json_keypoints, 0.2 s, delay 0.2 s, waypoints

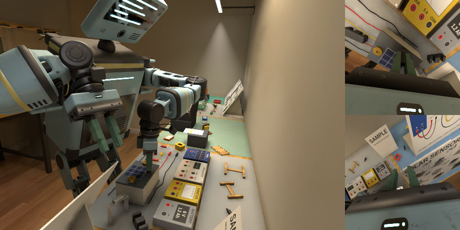R 450 -292 312, 56 -4 -83, -5 -100 1, 27. L 367 -62 117, -2 -1 -100, 67 -75 -1, 10. Base. Camera 780 -551 505, -53 80 -29, 83 56 5
{"right": {"points": [383.2, -286.8, 411.0, 451.4, -268.5, 311.2, 448.8, -315.3, 311.9]}, "left": {"points": [368.8, -60.8, 236.5, 376.8, -73.0, 116.4, 356.5, -50.2, 116.6]}, "base": [0.0, 0.0, 0.000]}

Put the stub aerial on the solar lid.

{"right": {"points": [384.1, -287.5, 412.3, 451.6, -268.4, 312.2, 449.6, -315.2, 312.9]}, "left": {"points": [368.8, -60.9, 226.4, 373.6, -69.3, 106.4, 360.0, -54.1, 106.5]}, "base": [0.1, 0.0, 0.000]}
